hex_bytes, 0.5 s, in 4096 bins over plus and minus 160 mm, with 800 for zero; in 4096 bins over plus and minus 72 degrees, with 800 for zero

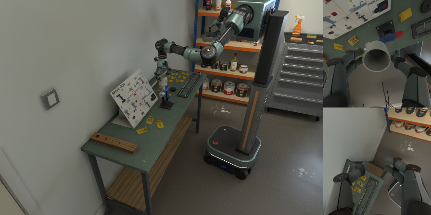R 485 609 2177, -29 86 42, 95 29 5, 33, tips 0 -26 145, 12 25 147, -12 24 147. L -11 692 1384, 0 100 0, 76 0 65, 61, tips 0 40 145, 12 -39 147, -12 -39 146. Base. Camera 979, -2 57 82, 100 3 0

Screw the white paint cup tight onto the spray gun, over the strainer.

800800800800800800BBB8008008008008008008008008008057F77F58087FD30FB308007F680180081280180083D801800800800
